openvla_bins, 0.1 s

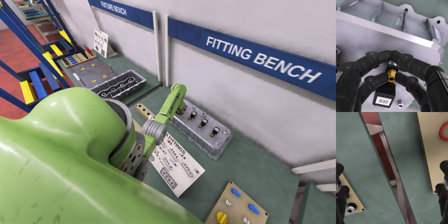R 460 614 339, 0 60 80, -45 -71 54, 126, tips 18 -74 147, 18 74 147, -18 74 147, -18 -74 147. L 88 -2 890, 10 52 85, -87 -37 32, 0, tips 19 3 145, 18 -6 145, -18 -12 146, -18 11 146. Base. Head 38 53. Camera 808, 0 -60 -80

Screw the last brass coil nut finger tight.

128 128 128 128 128 128 255 128 128 128 128 128 128 128 128 128 128 128 128 126 126 130 132 151 167 0 128 128 128 128 128 128 128 128 128 128 128 128 128 128 128 128 128
